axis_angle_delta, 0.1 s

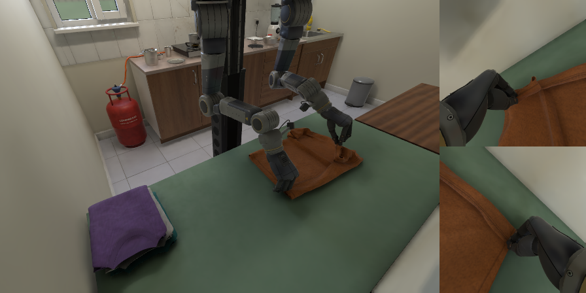R 467 -193 819, -4 0 -100, 100 -2 -4, 0, tips 14 43 125, 20 49 125, 5 47 126, -12 47 122, -28 49 110. L 474 106 882, 30 5 -95, -93 -18 -31, 0, tips 12 -40 125, 17 -53 126, 3 -45 124, -13 -47 122, -28 -49 110. Base. Camera 733 -627 1354, -66 44 -61, 57 82 -2

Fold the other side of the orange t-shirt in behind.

right position: -0.1 -0.2 0.0; thumb: 0.4 2.2 -0.9; index: 0.0 -1.0 -0.4; middle: 0.0 -0.6 -0.3; ring: 0.0 0.0 0.0; little: 0.0 0.0 0.0
left position: -1.1 0.1 -1.3; rotation: 0.13 -0.75 0.65 1.8; thumb: 0.6 -2.8 -1.2; index: 0.3 1.8 -0.7; middle: 0.1 0.3 -0.2; ring: 0.0 0.0 0.0; little: 0.0 0.0 0.0
base: 0.0 0.0 0.0
